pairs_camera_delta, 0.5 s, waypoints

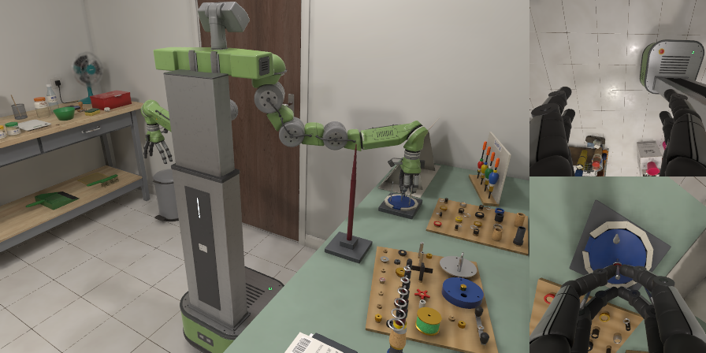R 594 58 1627, 4 91 41, 6 -42 91, 2, tips 18 -8 144, 18 10 145, -18 5 145, -18 -6 145. L -546 -96 1997, 3 91 41, 82 21 -53, 126, tips 18 74 147, 18 -74 147, -18 -74 147, -18 74 147. Base. Camera 820, -3 -91 -41

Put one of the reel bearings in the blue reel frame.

R: position x=-3 y=+33 z=+16 rotation rx=-0.1 ry=-0.1 rz=+0.2 grip=-2 thumb thumb_x=+0 thumb_y=+6 thumb_z=-2 index index_x=+0 index_y=-13 index_z=-4 middle middle_x=+0 middle_y=-10 middle_z=-5 ring ring_x=+0 ring_y=+10 ring_z=-5 | L: position x=+2 y=-1 z=-1 rotation rx=+0.0 ry=-0.1 rz=+0.1 | base forward=+0 left=+0 turn_left=+0.0
